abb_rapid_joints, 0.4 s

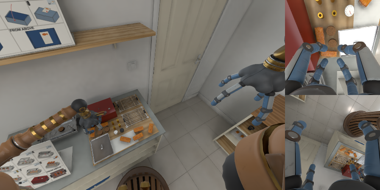R joints 104 95 -64 136 113 -104 -54, 355 -481 529, 0 0 -100, 0 100 0, 195, tips 0 -110 179, 109 0 179, 0 109 179, -109 0 179. L joints 75 62 -107 123 58 -92 109, 508 309 130, 0 0 -100, -54 -84 0, 50, tips 0 35 179, 35 0 179, 0 -35 179, -35 0 179. Torso joints 523. Base. Camera 112 -11 906, 66 -8 -75, -12 -99 0
T_ROB_R: MoveAbsJ [104.3,95.0,-64.0,136.1,112.5,-103.7,-54.3], vmax, fine, tool0;
T_ROB_R: g_MoveTo 195.4;
T_ROB_R: Set_thumb [0.0,-109.6,178.9];
T_ROB_R: Set_index [109.4,0.0,179.0];
T_ROB_R: Set_middle [0.0,109.4,179.0];
T_ROB_R: Set_ring [-109.4,0.0,179.0];
T_ROB_L: MoveAbsJ [75.4,62.3,-107.1,122.6,57.8,-91.6,108.5], vmax, fine, tool0;
T_ROB_L: g_MoveTo 50.3;
T_ROB_L: Set_thumb [0.0,35.0,178.7];
T_ROB_L: Set_index [34.6,0.1,178.8];
T_ROB_L: Set_middle [0.0,-34.9,178.7];
T_ROB_L: Set_ring [-34.6,0.1,178.8];
Set_torso [523.2];
Set_base [0.0,0.0,0.0];

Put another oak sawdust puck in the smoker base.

T_ROB_R: MoveAbsJ [104.3,94.9,-64.0,136.1,112.4,-103.7,-54.3], vmax, fine, tool0;
T_ROB_L: MoveAbsJ [75.8,59.9,-111.6,118.2,53.5,-87.3,106.6], vmax, fine, tool0;
T_ROB_L: g_MoveTo 50.1;
T_ROB_L: Set_thumb [0.0,34.4,178.9];
T_ROB_L: Set_index [35.0,0.1,179.0];
T_ROB_L: Set_middle [0.0,-35.2,178.7];
T_ROB_L: Set_ring [-35.0,0.1,179.0];
Set_base [0.1,-0.1,0.0];
